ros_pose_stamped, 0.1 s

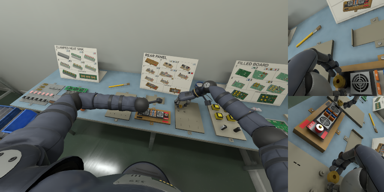R 575 -169 850, 0 0 -100, -2 100 0, 20, tips 14 29 124, 24 63 125, 6 64 125, -10 42 57, -22 41 52. L 483 111 864, 0 0 -100, -89 -45 0, 32, tips 15 -24 124, 24 -70 125, 6 -70 125, -10 -40 66, -21 -39 59. Base. Camera 127 15 1426, 64 13 -76, 19 -98 0
right_pose: {position: {x: 0.5748, y: -0.1693, z: 0.8501}, orientation: {x: 0.012, y: -1.000, z: -0.001, w: 0.001}}
right_gripper: {position: 0.0199}
right_thumb: {thumb_x: 0.0142, thumb_y: 0.0286, thumb_z: 0.1239}
right_index: {index_x: 0.0240, index_y: 0.0630, index_z: 0.1252}
right_middle: {middle_x: 0.0061, middle_y: 0.0640, middle_z: 0.1251}
right_ring: {ring_x: -0.0103, ring_y: 0.0418, ring_z: 0.0569}
right_little: {little_x: -0.0216, little_y: 0.0410, little_z: 0.0516}
left_pose: {position: {x: 0.4830, y: 0.1108, z: 0.8644}, orientation: {x: 0.852, y: -0.524, z: 0.001, w: 0.001}}
left_gripper: {position: 0.0317}
left_thumb: {thumb_x: 0.0152, thumb_y: -0.0235, thumb_z: 0.1243}
left_index: {index_x: 0.0240, index_y: -0.0702, index_z: 0.1252}
left_middle: {middle_x: 0.0062, middle_y: -0.0703, middle_z: 0.1250}
left_ring: {ring_x: -0.0098, ring_y: -0.0402, ring_z: 0.0665}
left_little: {little_x: -0.0212, little_y: -0.0391, little_z: 0.0594}
base: {forward: 0.0000, left: 0.0000, turn_left: 0.000}

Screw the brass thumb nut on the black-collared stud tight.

right_pose: {position: {x: 0.5658, y: -0.1589, z: 0.8609}, orientation: {x: 0.099, y: -0.995, z: -0.001, w: 0.001}}
right_gripper: {position: 0.0048}
right_thumb: {thumb_x: 0.0151, thumb_y: 0.0358, thumb_z: 0.1228}
right_index: {index_x: 0.0229, index_y: 0.0586, index_z: 0.1240}
right_middle: {middle_x: 0.0060, middle_y: 0.0609, middle_z: 0.1241}
right_ring: {ring_x: -0.0104, ring_y: 0.0420, ring_z: 0.0567}
right_little: {little_x: -0.0209, little_y: 0.0402, little_z: 0.0523}
left_pose: {position: {x: 0.4830, y: 0.1112, z: 0.8646}, orientation: {x: 0.852, y: -0.524, z: 0.001, w: 0.002}}
left_gripper: {position: 0.0319}
left_thumb: {thumb_x: 0.0153, thumb_y: -0.0233, thumb_z: 0.1243}
left_index: {index_x: 0.0242, index_y: -0.0699, index_z: 0.1254}
left_middle: {middle_x: 0.0062, middle_y: -0.0712, middle_z: 0.1252}
left_ring: {ring_x: -0.0098, ring_y: -0.0410, ring_z: 0.0661}
left_little: {little_x: -0.0206, little_y: -0.0392, little_z: 0.0594}
